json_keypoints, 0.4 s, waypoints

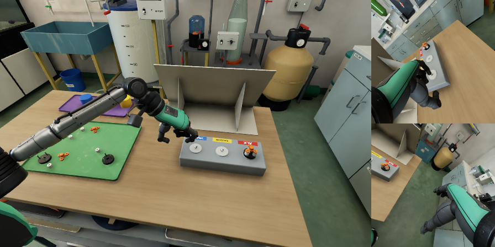R 381 -321 257, -1 0 -100, 100 0 -1, 96, tips 15 -12 123, 21 106 124, 4 106 125, -13 107 122, -28 104 102. L 463 170 104, 1 1 -100, -29 96 1, 31, tips 15 -15 108, 16 -78 108, 7 -44 74, -10 -40 66, -21 -39 60. Base. Head 17 39. Camera 103 26 532, 71 23 -66, 30 -96 -1
{"right": {"points": [382.6, -320.5, 377.1, 323.3, -320.9, 257.7, 439.3, -320.3, 256.5], "thumb": [15.0, -12.0, 123.1], "index": [21.1, 105.7, 124.2], "middle": [4.0, 106.2, 125.3], "ring": [-12.5, 106.7, 121.6], "little": [-28.1, 104.4, 102.2]}, "left": {"points": [462.5, 169.0, 224.5, 455.8, 194.9, 104.7, 470.6, 145.9, 104.2], "thumb": [15.4, -14.7, 107.9], "index": [16.0, -78.3, 108.0], "middle": [6.7, -43.5, 73.8], "ring": [-9.7, -40.5, 65.9], "little": [-21.0, -39.2, 59.7]}, "base": [0.0, 0.0, 0.000], "head": [0.301, 0.681]}

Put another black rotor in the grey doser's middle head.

{"right": {"points": [382.5, -320.5, 377.1, 323.3, -321.0, 257.7, 439.3, -320.5, 256.5], "thumb": [14.9, -11.9, 123.1]}, "left": {"points": [425.5, 314.7, 200.5, 415.7, 340.1, 80.8, 434.5, 292.1, 80.2], "thumb": [15.3, -14.2, 108.0], "index": [16.6, -77.6, 107.3], "middle": [6.7, -43.5, 73.9], "ring": [-9.7, -40.5, 66.0], "little": [-21.6, -39.1, 59.2]}, "base": [0.1, 0.0, 0.000]}
